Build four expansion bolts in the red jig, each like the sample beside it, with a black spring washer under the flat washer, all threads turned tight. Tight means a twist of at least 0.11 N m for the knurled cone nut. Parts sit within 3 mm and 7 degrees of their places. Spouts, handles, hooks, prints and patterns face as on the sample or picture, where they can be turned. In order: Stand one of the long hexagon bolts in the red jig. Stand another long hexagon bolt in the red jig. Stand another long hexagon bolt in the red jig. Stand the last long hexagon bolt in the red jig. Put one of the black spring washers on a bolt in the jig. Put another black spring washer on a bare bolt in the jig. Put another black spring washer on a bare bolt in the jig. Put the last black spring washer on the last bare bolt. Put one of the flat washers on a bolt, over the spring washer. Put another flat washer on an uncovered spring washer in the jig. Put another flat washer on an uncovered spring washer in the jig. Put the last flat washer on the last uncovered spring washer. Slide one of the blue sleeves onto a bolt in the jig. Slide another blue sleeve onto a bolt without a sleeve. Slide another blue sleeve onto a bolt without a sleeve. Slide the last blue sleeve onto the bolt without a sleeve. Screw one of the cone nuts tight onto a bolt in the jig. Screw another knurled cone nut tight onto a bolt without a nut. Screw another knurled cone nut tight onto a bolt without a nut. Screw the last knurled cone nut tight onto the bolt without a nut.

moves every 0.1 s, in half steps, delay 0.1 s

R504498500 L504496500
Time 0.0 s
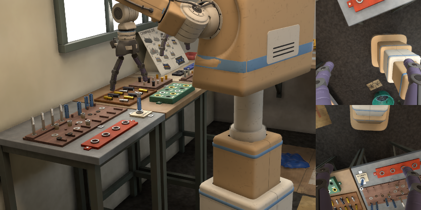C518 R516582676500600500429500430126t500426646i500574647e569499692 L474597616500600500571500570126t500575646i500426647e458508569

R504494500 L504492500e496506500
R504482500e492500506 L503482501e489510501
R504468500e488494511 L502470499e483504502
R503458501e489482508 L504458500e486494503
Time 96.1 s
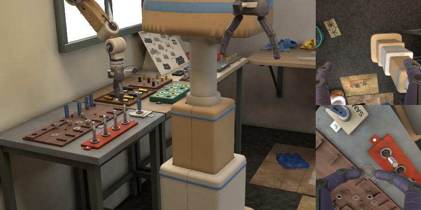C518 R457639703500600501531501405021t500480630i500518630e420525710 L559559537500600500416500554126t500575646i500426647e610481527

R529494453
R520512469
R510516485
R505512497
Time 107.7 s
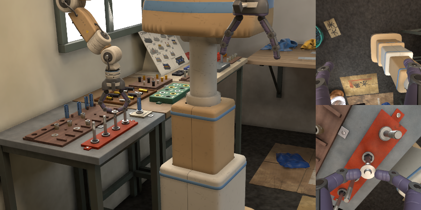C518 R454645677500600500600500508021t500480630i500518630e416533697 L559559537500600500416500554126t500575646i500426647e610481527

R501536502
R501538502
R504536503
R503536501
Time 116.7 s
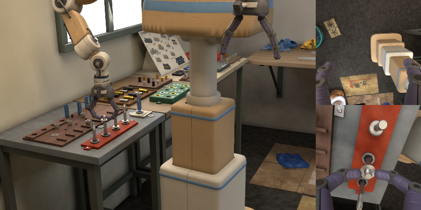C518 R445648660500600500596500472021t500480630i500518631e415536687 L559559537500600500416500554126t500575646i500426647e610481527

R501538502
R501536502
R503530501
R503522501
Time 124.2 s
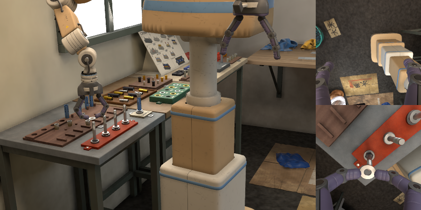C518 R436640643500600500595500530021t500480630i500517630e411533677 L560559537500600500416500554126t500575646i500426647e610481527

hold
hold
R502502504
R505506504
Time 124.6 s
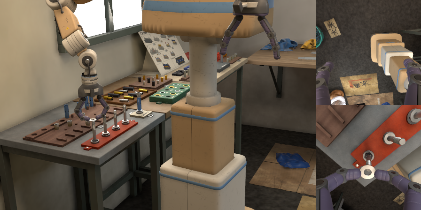C518 R436641643500600500595500531021t500480630i500517630e411533676 L559559537500600500416500554126t500575646i500426647e610481527

R504506503
R501504502
R501504502
R503506501
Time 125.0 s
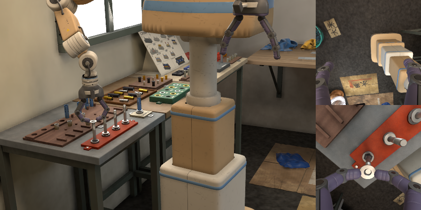C518 R436642644500600500595500531021t500480630i500517630e412534676 L560559537500600500416500554126t500575646i500426647e610481527

R503514501
R501520502
R501528502
R501534502
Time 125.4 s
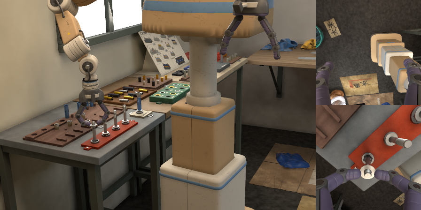C518 R436647644500600500595500531021t500480630i500517630e413536675 L560559537500600500416500554126t500575646i500426647e610481527

R503538501
R503538501
R501536502
R502532504
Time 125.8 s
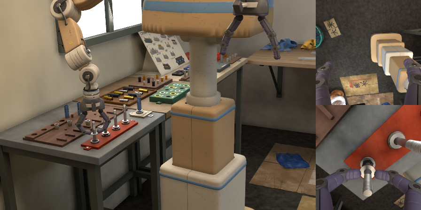C518 R437655644500600501595500531021t500480630i500517630e415541673 L560559537500600500416500554126t500575646i500426647e610481527

R501522502
R500512500
hold
hold
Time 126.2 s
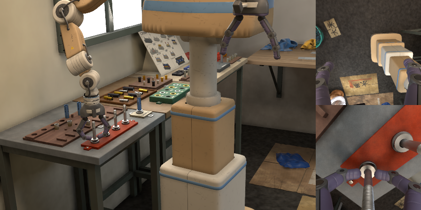C518 R436660644500600500595500531021t500480630i500517630e417544671 L560559537500600500416500554126t500575646i500426647e610481527

hold
Rt500502499i500498499
Rt500499500i500499500
Rt500498500i500502500
Rt500495500i500505500
Ri500506500
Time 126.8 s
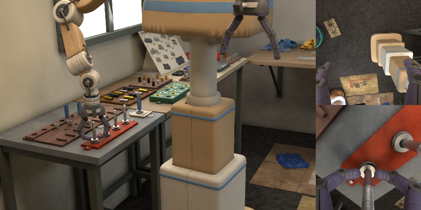C518 R436660644500600500595500531023t500479630i500518630e417544671 L560559537500600500416500554126t500575646i500426647e610481527

Ri500505500
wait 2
Rt500501500
hold
R503492501
R503480501
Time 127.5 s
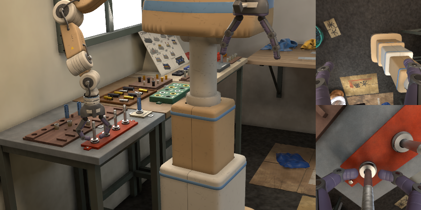C518 R436660644500600500595500531032t500475630i500524631e417544671 L560559537500600500416500554126t500575646i500426647e610481527

R501464502
R501450502
R501438502
R500426500
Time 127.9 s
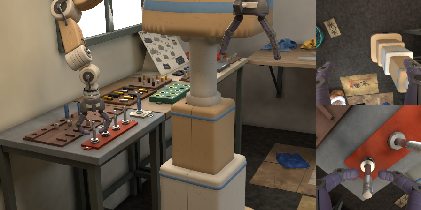C518 R437653644500600500595500531031t500476630i500524631e415540673 L560559537500600500416500554126t500575646i500426647e610481527

R501428502
R501436502e485464506
R503450501
R503466501
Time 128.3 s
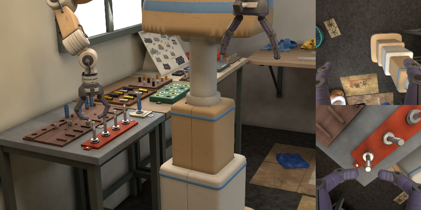C518 R436639644500600500595500531031t500476630i500524631e411532677 L560559537500600500416500554126t500575646i500426647e610481527

R501480502
hold
R503496501
hold
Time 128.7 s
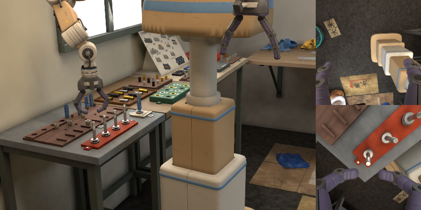C518 R436634644500600500595500531031t500476630i500524631e410529678 L559559537500600500416500554126t500575646i500426647e610481527

hold
Rt500498502i500502502
Rt500489509i500512510
Rt500473517i500531517
Rt500458514i500538514
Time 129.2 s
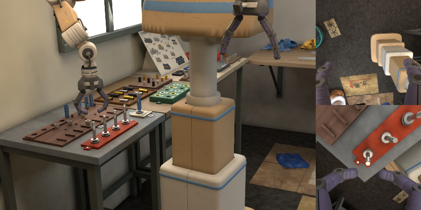C518 R437634644500600500595500531038t500473633i500527634e410529678 L559559537500600500416500554126t500575646i500426647e610481527

Rt500462506i500533506
Rt500478499i500521500
Rt500491498i500512499
hold
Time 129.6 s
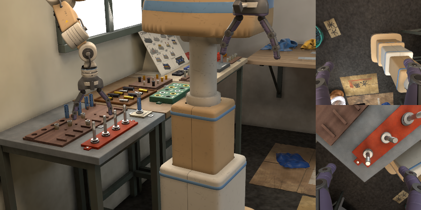C518 R437634644500600500595500531124t500428647i500569648e410529678 L559559537500600500416500554126t500575646i500426647e610481527

hold
R499498516500502500500t500512501i500488500
R495500534t500513500
R492500557498506501500t500512499i500490499
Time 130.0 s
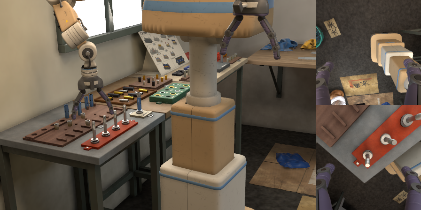C518 R436634646500600500595500530119t500432647i500567648e410529679 L559559537500600500416500554126t500575646i500426647e610481527

R489500574498512501500t500507499i500491499
R489502590500518500500t500505500i500490500
R486504602500522500500t500505500i500489500
R484504606500524500500t500505500i500489500
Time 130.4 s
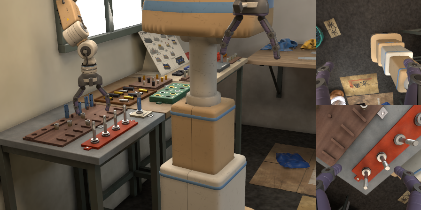C518 R433635663500600500598500520096t500443646i500555647e411524692 L559559537500600500416500554126t500575646i500426647e610481527

R485502608500524500500t500507500i500489500
R485502608498522501500t500507500i500489500
R486502605498522501500t500508500i500488500
R485504608500524500500t500508500i500488500
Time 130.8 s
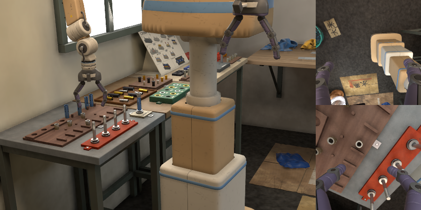C518 R429636686500600500600500502075t500451646i500542647e415516706 L559559537500600500416500554126t500575646i500426647e610481527

R484504606500524500500t500508500i500488500
R484502606500522500500t500507500i500488500
R486502607500522500500t500511500i500489500
R486502607498524501500t500512500i500494500
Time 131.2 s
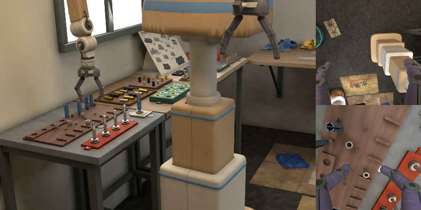C518 R425637709500600500599500485051t500460646i500528647e417511711 L559559537500600500416500554126t500575646i500426647e610481527

R486502605499524503500t500512500i500496500
R485504608501524502500t500502500i500497500
R487504604500522500500t500503499i500492498
R486502607500522500500t500505500i500500499e522548511
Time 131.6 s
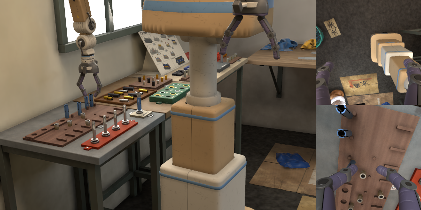C518 R421639733500600500594500467034t500471646i500522647e418515712 L559559537500600500416500554126t500575646i500426647e610481527

R485502601501522502500t500504499i500497499
R487502591501518502500t500506499i500495499
R491504573499512503500t500502500i500502501
R495506550i500504501
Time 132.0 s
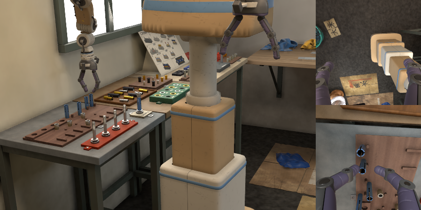C518 R418640753501600500589499454024t500477645i500517645e425528716 L559559537500600500416500554126t500575646i500426647e610481527

R498508530501502502500
hold
hold
R500498500501500502500
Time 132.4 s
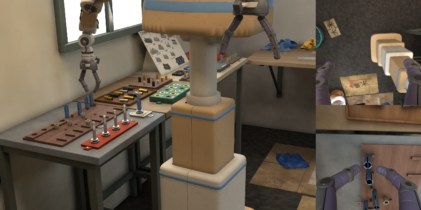C518 R417642758501600500588499452028t500477646i500522647e434535721 L559559537500600500416500554126t500575646i500426647e610481527

hold
hold
R501506502
R501516502
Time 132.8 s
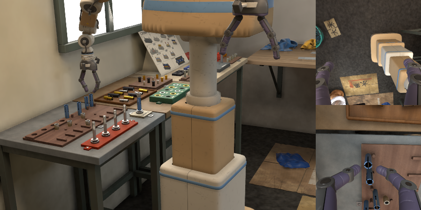C518 R417642758500600500588500452028t500477646i500522647e434535720 L559559537500600500416500555126t500575646i500426647e610481527

R503524501
R502526499
R501528497501498502500
R502524504501500502500e543540495
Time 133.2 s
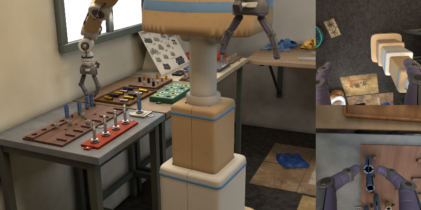C518 R417648758500600500588500453028t500477646i500522647e442542722 L559559537500600500416500554126t500575646i500426647e610481527

R504520507e528532492
R505514504e506518490
R502510499e498506492
Re498502496
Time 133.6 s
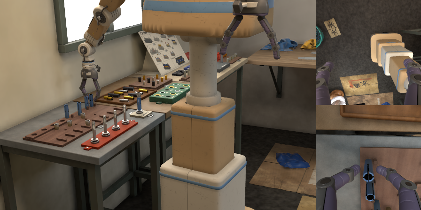C518 R417652759500600500588500452028t500477646i500522647e448548721 L559559537500600500416500554126t500575646i500426647e610481527

hold
hold
R502496499t500504500i500495500
hold
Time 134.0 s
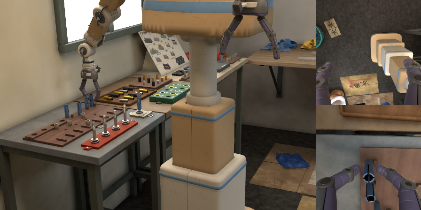C518 R417653759500600500588500452028t500477646i500522647e448548721 L559559537500600500416500554126t500575646i500426647e610481527

Rt500504500i500495500
Rt500504500i500495500
Rt500504500i500495500
Rt500504500i500495500
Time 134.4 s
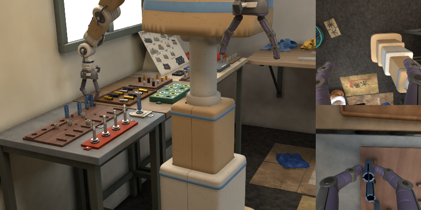C518 R417652758500600500588500452017t500483646i500516647e448548721 L559559537500600500416500554126t500575646i500426647e610481527

Rt500501500i500499499
Rt500504498i500493497
Rt500508496i500487494
Rt500510496i500484493
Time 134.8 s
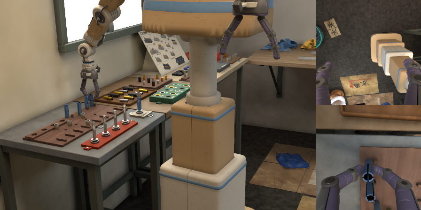C518 R417652758500600500588500452014t500484646i500515646e448548721 L559559537500600500416500554126t500575646i500426647e610481527

hold
R500490500
R501482497i500485494e468466508
R508470489e429434504
